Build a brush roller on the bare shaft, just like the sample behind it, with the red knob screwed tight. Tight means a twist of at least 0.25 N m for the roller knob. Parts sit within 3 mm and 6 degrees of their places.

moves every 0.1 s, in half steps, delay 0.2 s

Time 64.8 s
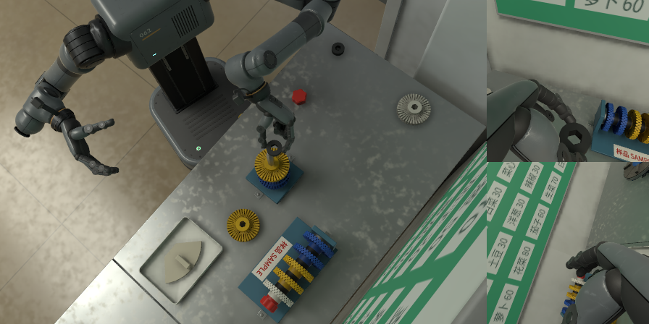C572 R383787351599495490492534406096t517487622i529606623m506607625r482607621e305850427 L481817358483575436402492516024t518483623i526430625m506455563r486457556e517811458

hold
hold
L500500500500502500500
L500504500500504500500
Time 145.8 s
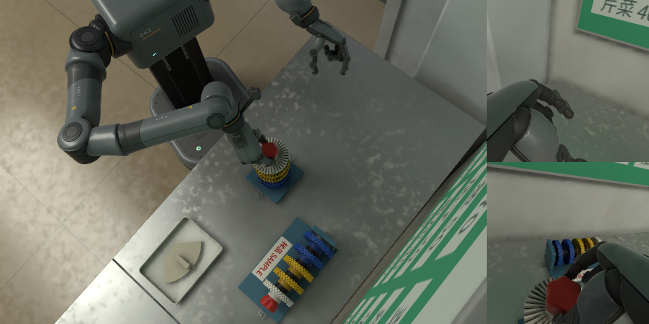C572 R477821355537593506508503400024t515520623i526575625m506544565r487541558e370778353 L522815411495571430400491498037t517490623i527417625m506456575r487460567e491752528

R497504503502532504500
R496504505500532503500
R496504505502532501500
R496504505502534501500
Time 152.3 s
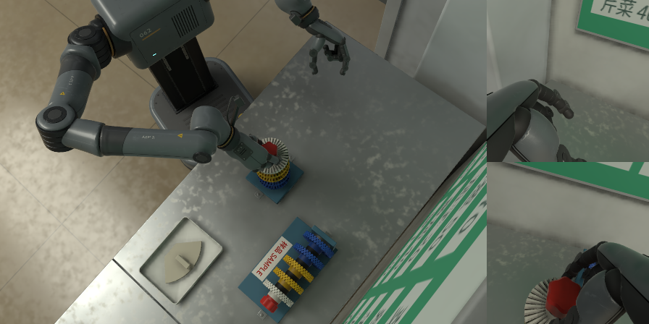C572 R477821354524593527568504426033t517513624i526579625m506544576r487540566e360766356 L522815411495571430400491498037t517490623i527417625m506456575r487460567e490752528

R500500500500492500500
Rm500500499
hold
hold
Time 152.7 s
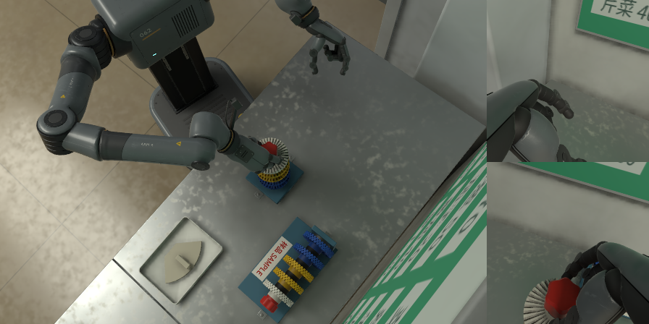C572 R477821354523593529571504429033t517513624i526579625m506544576r487540566e360768356 L521815411495571430400491498037t517490623i527417625m506456575r487460567e491752528

R487500512
R470500516e473488506
R460500491e461494505
R458500466i499492500
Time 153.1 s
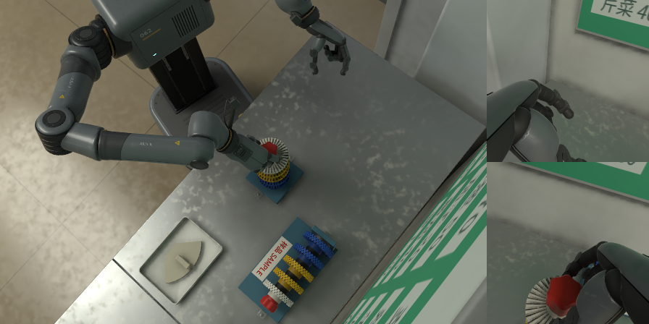C572 R475821355524593528571504429037t517513624i527587625m506544575r487540566e357767356 L522815411494571430400491498037t517490623i527417625m506456575r487460567e491752528

R486500458i499488500
R526500464i499490500
R562502490i500498500
R574504519i500502500
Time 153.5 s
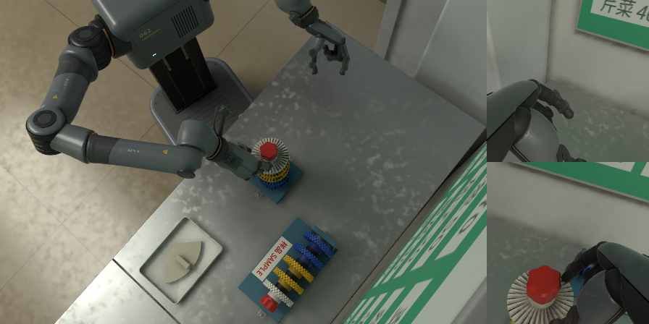C572 R473821348523593529571504429032t517513624i526577625m506544575r487540566e356769356 L521814411495571430400491499037t517490623i527417625m506456575r487460567e490752528

R560500544
R542502561t508510501
R515502556t510515501 L506502502
R479504540t507513500e473478506
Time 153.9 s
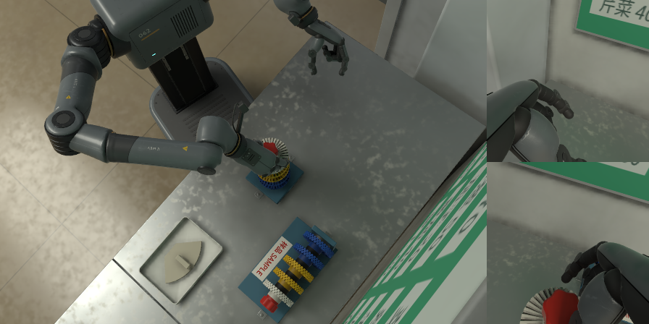C572 R483821355523593529571504430040t513506623i526579625m506544575r487540566e367768356 L520814411495571430400491499037t517490623i527417625m506456575r487460567e491752527

R438504513t501503500r500500501e442486503
R418508484t499499500e425500501 L491496498
R432508456t498497500
R452506431i499491500 L498500496
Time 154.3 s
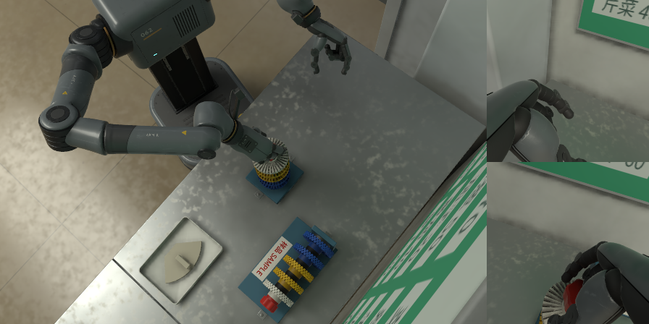C572 R476821360524593528572503430034t518515623i527588625m506544575r487540567e358765357 L522815412495571430400491498037t517490623i527417625m506456575r487460567e490752528

R480504432i498484500 L494498492
R511500454501504499500i499485500
R537498503i500497500
R545500542i500502500 L509504508
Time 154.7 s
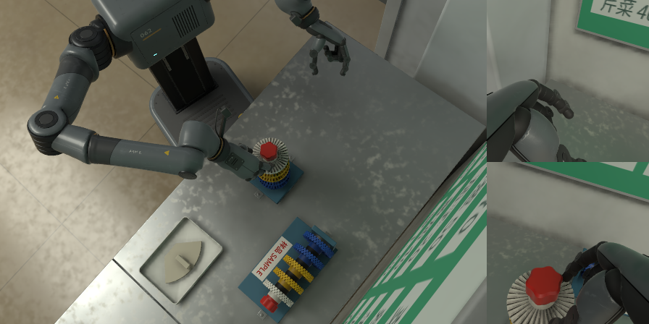C572 R472822347524593529570504429030t517513623i526576625m506544575r487540567e355769356 L520814410495571430400491499037t517490623i527417625m506456575r487460567e491753527

R530498542
R504498520500500500500 L502498504
hold
hold
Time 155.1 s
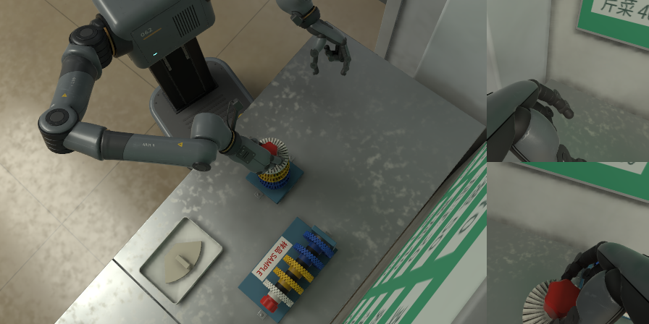C572 R478822354523593529570504429032t517513623i526579625m506544575r487540567e360767356 L522815411494571430400491499037t517490623i527417625m506456575r487460567e490752528

L500502500
R502500501 L502502501
L500500500
hold
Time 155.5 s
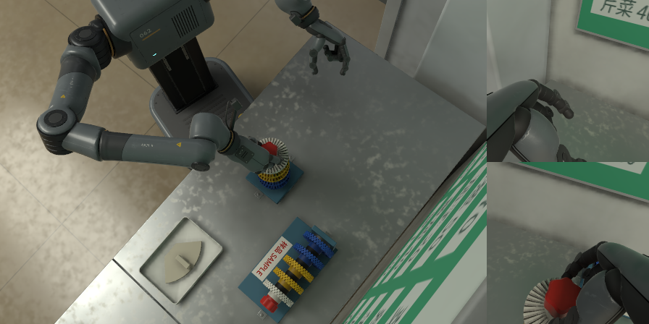C572 R478822354524593529571504429032t517513623i526579625m506544575r487540567e360767356 L522815411494571430400491498037t517490623i527417625m506456575r487460567e490752528

hold
R498502499
hold
R499500502
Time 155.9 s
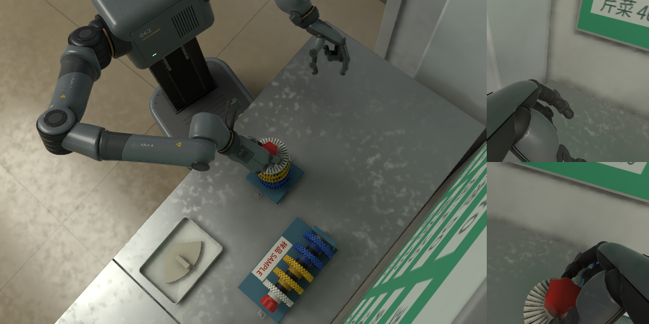C572 R477822354524593529571504429032t517513623i526579625m506544575r487540567e360768356 L522815411495571430400491498037t517490623i527417625m506456575r487460567e491752528

hold
hold
R500500500t500506500i500495500
R500500500500502500500t500511500i499489500
R500500500500504500500t500512500i499492500
